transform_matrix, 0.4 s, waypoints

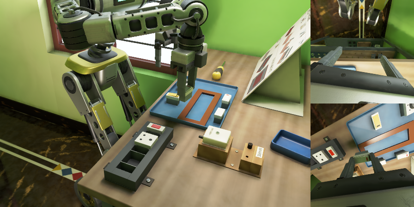R 528 -201 114, 0 0 -100, -3 100 0, 44. L 280 59 56, 0 0 -100, 0 100 0, 110. Camera 870 -801 470, -51 69 -51, 79 61 2
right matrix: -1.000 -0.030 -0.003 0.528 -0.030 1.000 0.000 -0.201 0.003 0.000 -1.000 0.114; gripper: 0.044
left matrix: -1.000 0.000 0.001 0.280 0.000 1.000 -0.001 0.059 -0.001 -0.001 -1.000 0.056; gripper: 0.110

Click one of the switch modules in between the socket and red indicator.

right matrix: -0.911 0.411 -0.003 0.531 0.411 0.911 0.002 -0.243 0.003 0.000 -1.000 0.117; gripper: 0.034
left matrix: -1.000 0.000 0.001 0.280 0.000 1.000 -0.001 0.060 -0.001 -0.001 -1.000 0.056
